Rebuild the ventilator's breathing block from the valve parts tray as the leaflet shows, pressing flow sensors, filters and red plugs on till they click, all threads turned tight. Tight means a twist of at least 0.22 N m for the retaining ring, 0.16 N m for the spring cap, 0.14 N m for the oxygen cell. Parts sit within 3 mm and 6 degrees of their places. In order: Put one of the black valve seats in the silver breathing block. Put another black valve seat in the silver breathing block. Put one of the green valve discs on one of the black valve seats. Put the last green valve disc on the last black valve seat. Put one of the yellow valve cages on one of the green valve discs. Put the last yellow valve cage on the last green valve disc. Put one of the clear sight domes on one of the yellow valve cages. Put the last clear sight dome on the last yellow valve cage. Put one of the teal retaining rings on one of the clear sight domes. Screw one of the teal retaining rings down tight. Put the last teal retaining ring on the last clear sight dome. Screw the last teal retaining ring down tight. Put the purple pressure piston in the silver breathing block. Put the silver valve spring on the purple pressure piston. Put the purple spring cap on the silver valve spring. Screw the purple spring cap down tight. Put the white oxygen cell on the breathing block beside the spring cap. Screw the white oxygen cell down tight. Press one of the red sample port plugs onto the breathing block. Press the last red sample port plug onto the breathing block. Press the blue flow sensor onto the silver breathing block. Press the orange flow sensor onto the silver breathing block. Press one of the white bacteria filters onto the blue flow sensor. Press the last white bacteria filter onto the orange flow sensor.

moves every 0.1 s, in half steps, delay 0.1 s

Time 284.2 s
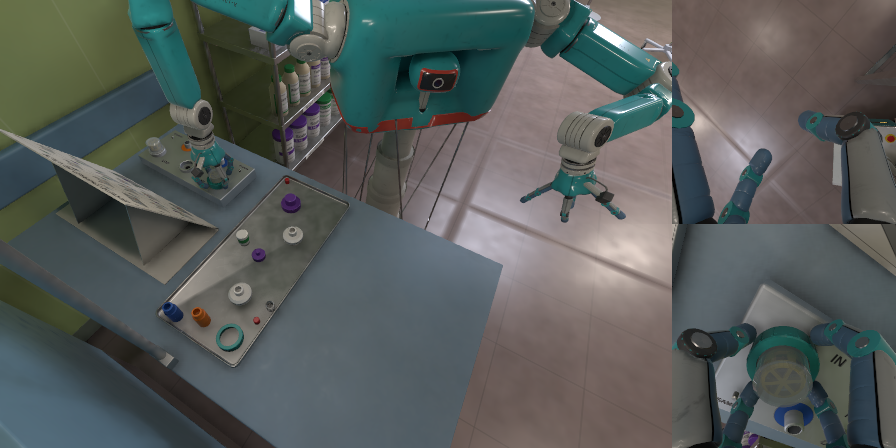C554 R417663412500600500415500553063t500461623i538500623m500537623r463500623e423537413 L641642371533592480441503419035t500525624i596500608m500476623r404500608e685592421

R500498502500394502500
R500498500500392500500
R500498500500394500500
R500496502498394500500
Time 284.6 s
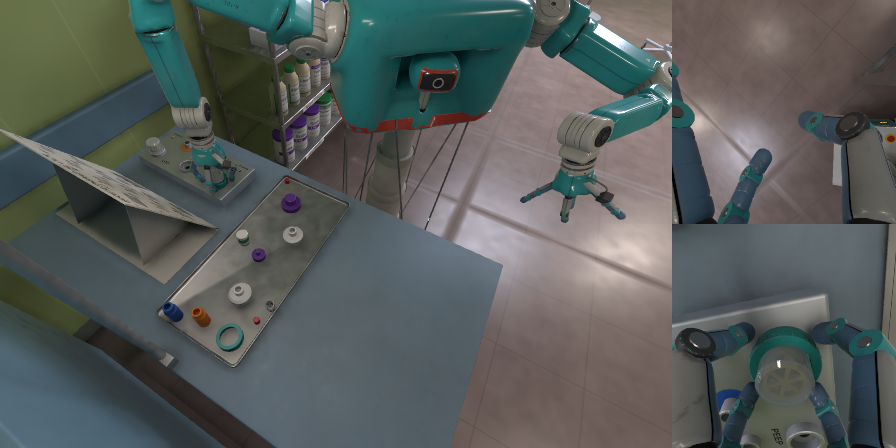C554 R417663412500600500403500475064t500461623i539500623m500538623r462500623e425537408 L641642371533592480441503419035t500525624i596500608m500476623r404500608e685592421

R500496502500392500500
R500498500500392502500
R500498500498392502500e507504487
R500498500498394500500e496500507
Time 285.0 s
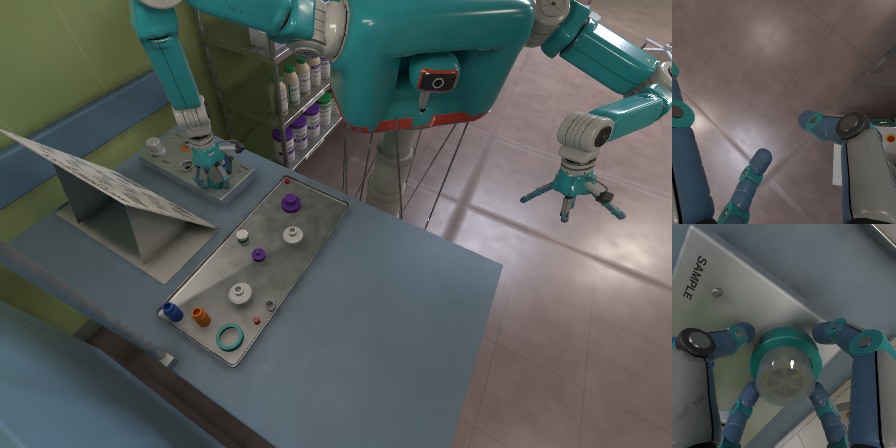C554 R417663413499600500451500413064t500461623i539500623m500538623r461500623e428538403 L641642371533592480441503419035t500525624i596500608m500476623r404500608e685592421

R500498502500394500500e496500507
R500498502500392502500e500502498
R502498500500390502500e500500498
R500498500500392500500e498500502
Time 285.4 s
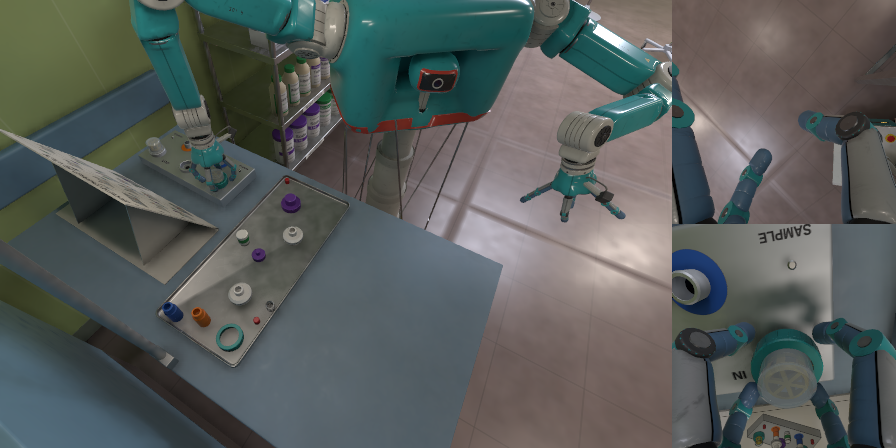C554 R417663412500600500528500404064t500461623i539500623m500538623r461500623e428538403 L641642371533592479441503419035t500525624i596500608m500476623r404500608e685593421

R500498502500392500500e500500500
R500498502498394500500e500500500
R500498500498392500500e497500504
R498496500500392502500e500500500
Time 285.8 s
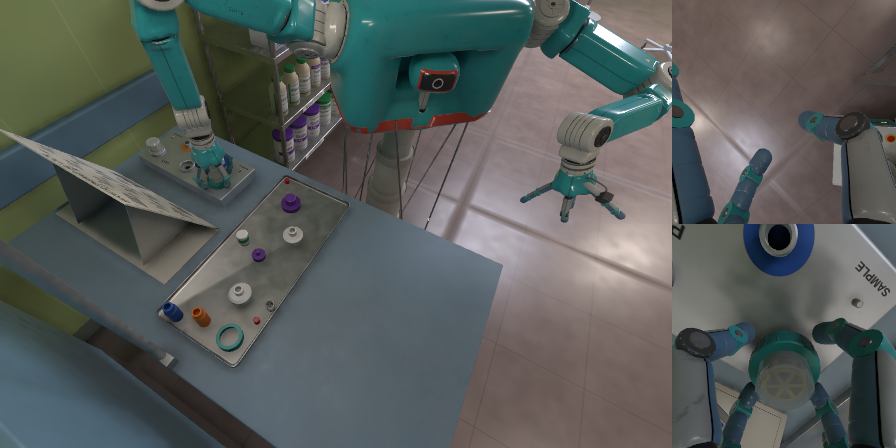C554 R417663413500600500589500454064t500461623i539500623m500538623r461500623e427538404 L641642371533592480441503419035t500525624i596500608m500476623r404500608e685593421

R500498502500392502500e500500498
R500498502500392500500e500500500
R500498500498392500500e500502498
R500498500498392502500e500500498
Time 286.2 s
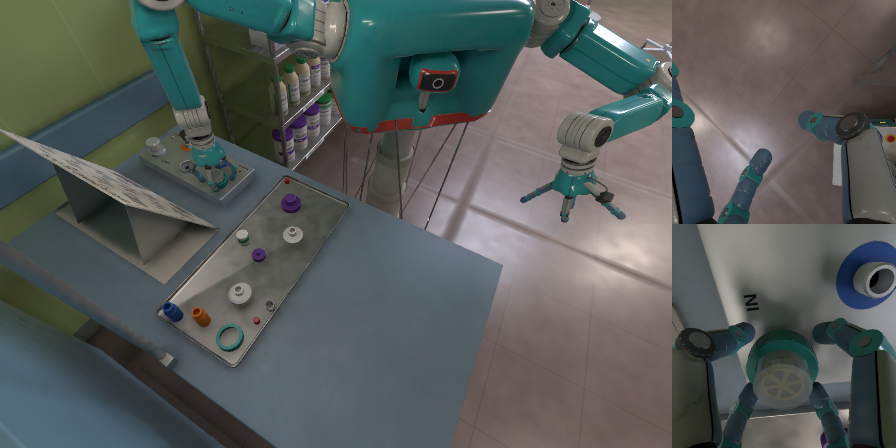C554 R417663412500600500594500533064t500461623i539500623m500538623r461500623e428538403 L641642371533592480441503419035t500525624i596500608m500476623r404500608e685593421

R500496502500394502500t500504500i496500500m500496500r504500500e500500502
R500496502500392500500t500505500i495500500r505500500e500500500
R500498502498398500500t500505500m500496500e504502493
R498498500498436500500t500505500i495500500m500496500r505500500
